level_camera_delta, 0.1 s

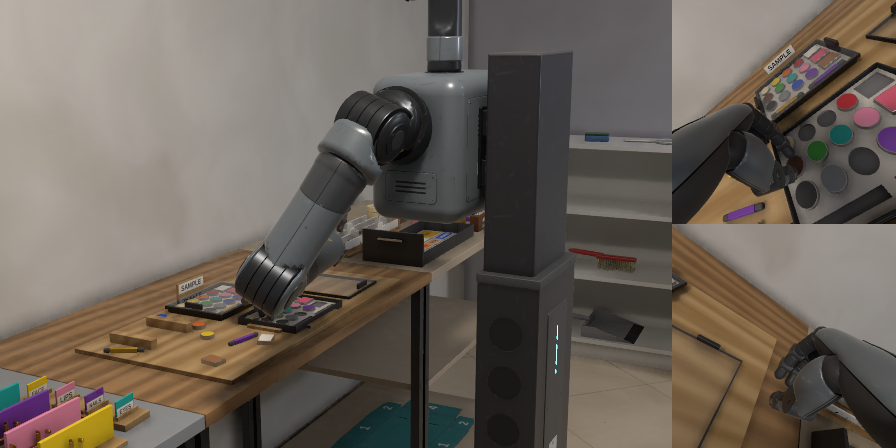R -11 479 2189, 0 100 1, -81 -1 59, 16, tips 17 30 124, 25 63 124, 6 63 124, -13 40 67. L -155 572 1783, 0 100 1, 88 1 -47, 2, tips 16 -33 123, 25 -59 125, 6 -44 70, -13 -41 63. Base. Camera 611, 0 21 98, 100 1 0

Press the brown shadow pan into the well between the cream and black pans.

R500500500t500500500i500500500m500500500r500500499 L498492499500500500505t501503500i501495500m500501505r500501504 B500500500
